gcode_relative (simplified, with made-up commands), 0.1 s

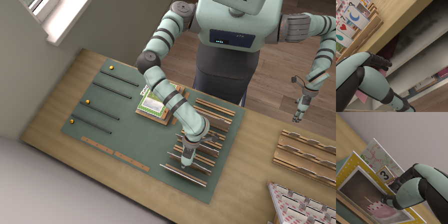R 691 -59 905, 2 0 -100, 98 -18 2, 0, tips 13 29 105, 17 42 105, 4 43 104. L 287 384 720, -1 0 -100, -100 0 1, 81, tips 13 10 103, 18 -89 104, 3 -90 105. Base. Camera 839 -5 1832, -34 -19 -92, -26 96 -10

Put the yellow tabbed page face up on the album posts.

T1 G91 G1 X0.4 Y0.4 Z2.7 A0.0 B0.0 C0.0 S0.2
